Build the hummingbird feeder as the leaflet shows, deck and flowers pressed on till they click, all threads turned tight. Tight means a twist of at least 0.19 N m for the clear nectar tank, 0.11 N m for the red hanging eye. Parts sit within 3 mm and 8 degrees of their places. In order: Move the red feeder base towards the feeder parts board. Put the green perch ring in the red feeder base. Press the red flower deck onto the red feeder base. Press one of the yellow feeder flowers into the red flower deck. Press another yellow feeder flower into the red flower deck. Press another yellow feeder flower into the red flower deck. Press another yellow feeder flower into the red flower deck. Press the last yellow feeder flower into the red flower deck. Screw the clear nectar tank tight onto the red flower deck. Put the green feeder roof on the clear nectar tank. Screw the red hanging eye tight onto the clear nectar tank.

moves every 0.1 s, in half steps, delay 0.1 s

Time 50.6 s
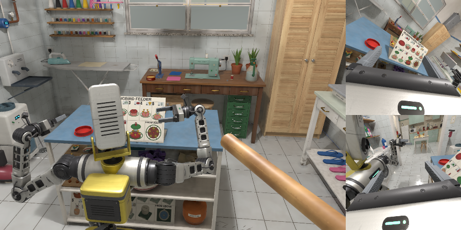C525 R484644557401507488488494599110e545702526 L351651560533507594586457473110e323718496

hold
R500496500 L500496500
R500486500e500486500 L500486500e500486500
R500472500e500470500 L500472500e503472499
R500460500e500460500 L500460500e500460500
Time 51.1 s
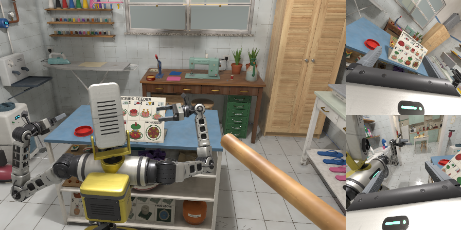C525 R484642557401507488488494599110e545701527 L351649560534507594586457473110e323716497

R500450500e500452504 L500452500e495450502
R500450500e500452504 L500450500e495450502
R500454500e499456502 L500454500e497454501
R500460500e500460500 L500458500e500460500
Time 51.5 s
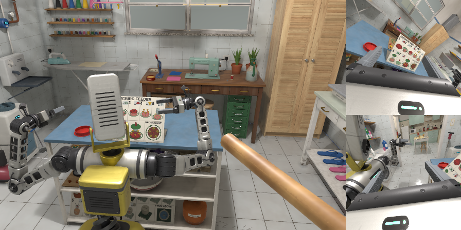C525 R484631557401507488488494599110e545691527 L351638560534507594586457473110e322706497

R500462500e501460498 L500460500e500462500
R500462500e501462498 L500462500e503462499
R500458500e500458500 L500458500e500458500
R500458500e500458500 L500458500e500458500
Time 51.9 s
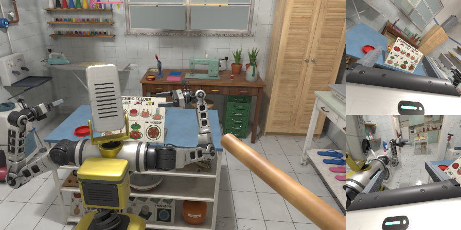C525 R484622557401507488488494599110e545682527 L351629560534507594586457473110e322697497

R500460500e500460500 L500462500e503462499
R500462500e501462498 L500464500e503464499
R500468500e500466496 L500468500e505470498
R500482500e500478496 L500480500e508480498
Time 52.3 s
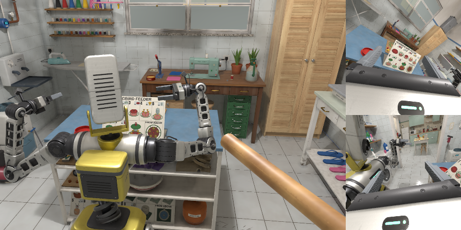C525 R484613557401507488488494599110e545672527 L351620560534507594586457473110e322688497

R500494500
hold
hold
hold
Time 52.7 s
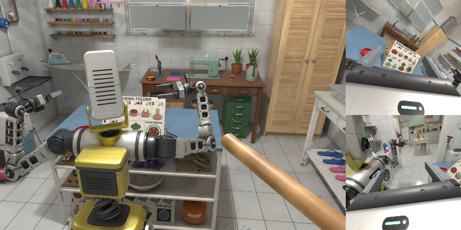C525 R484612557401507488488494599110e545670526 L351619560533507594586457473110e324686496

hold
B500500499
B501500495
B502500489
B503500483
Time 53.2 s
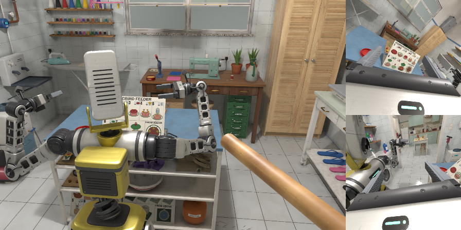C525 R484612557401507489489494599110e545670526 L352619561534507594586457472110e324686497

B503500477
B504500470
B506500464
R502500501 L502500501 B507500459
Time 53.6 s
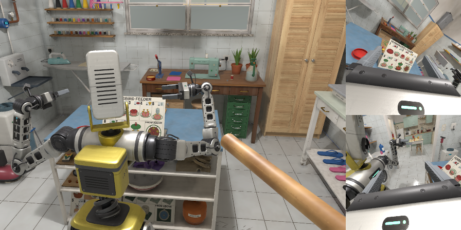C525 R491612555400507497497494600110e549670520 L360619569542507591583457465110e326686507

B507499454
R501500498 B508499448
B509500443
L502500501 B510500439
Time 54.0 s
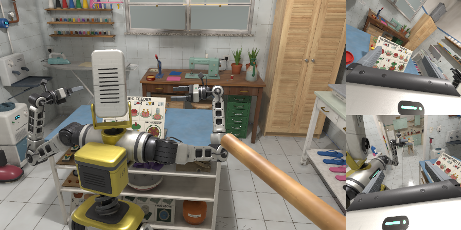C525 R504612549401507512512494599110e555670507 L376619583555507583577457453110e333686525

B510499435
B511499431
B511499427
R500500500 B512499424
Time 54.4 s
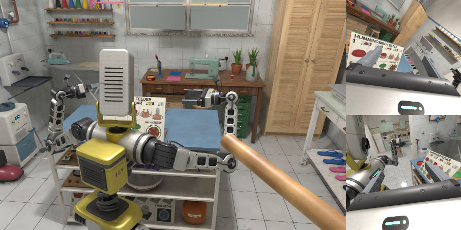C525 R520612538406507532532494595110e561670487 L402619598571507570566457438110e347685550

L500500500 B512499422
B513499420
B513499419
B513499418
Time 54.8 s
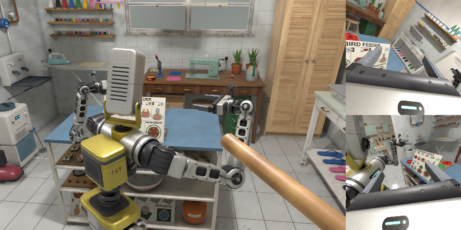C525 R536612522416507554554494584110e563670463 L435619609586507551549457424110e370685575

B513499417
B513499416
B513499417
B512499418
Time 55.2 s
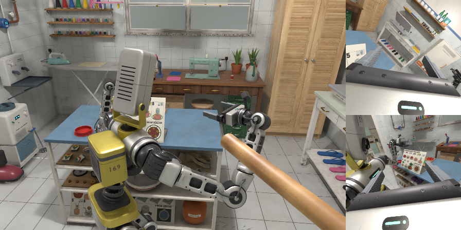C525 R547612501433507574574494567110e558670437 L472619611596507527528457414110e400685595

B512499419
B512499421
B512500424
B512500427
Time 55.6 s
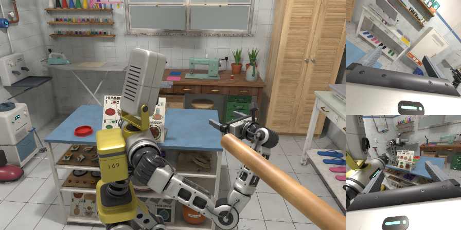C525 R552612479453507588588494547110e547670414 L507619603600507503506457410110e433685606

B511499430
B510499433
B510499437
B509500441
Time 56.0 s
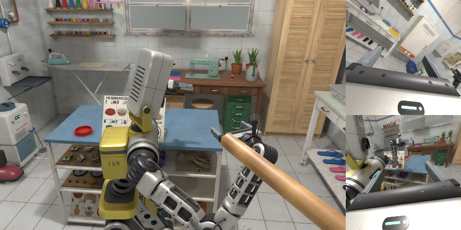C525 R553612459473507596596494528110e534670396 L535619590598507482486457411110e464685608

B509500446
B508500452
B507499457
B506499462
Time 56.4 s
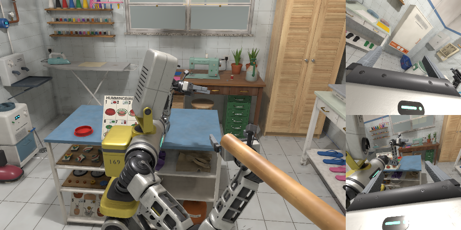C525 R550612445489507599599494512110e521670385 L554619577594507466472457414110e488685606

B505500468
L499500502 B504500475
R501500503 B503500481
B502500487
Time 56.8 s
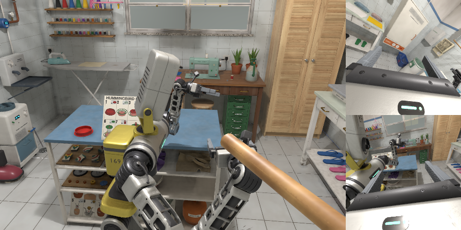C525 R548612437498507600600494503110e512670379 L563619568590507458465457417110e502685602

L499500502 B501500493
hold
hold
hold
hold
